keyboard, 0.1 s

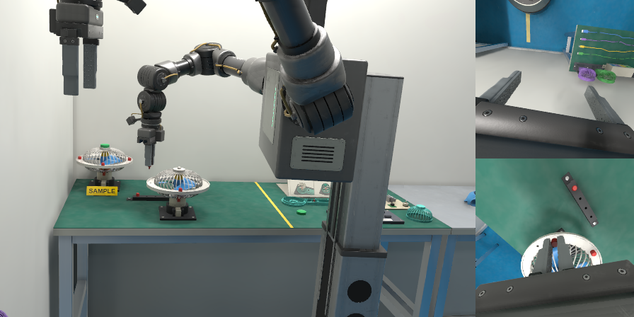R -273 402 1632, 0 100 1, 24 0 97, 11. L -248 76 798, 0 100 0, 6 0 -100, 110. Base. Camera 1368, 2 22 98, 100 -7 0

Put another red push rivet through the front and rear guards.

R> d3 f7 s13 q7 x11
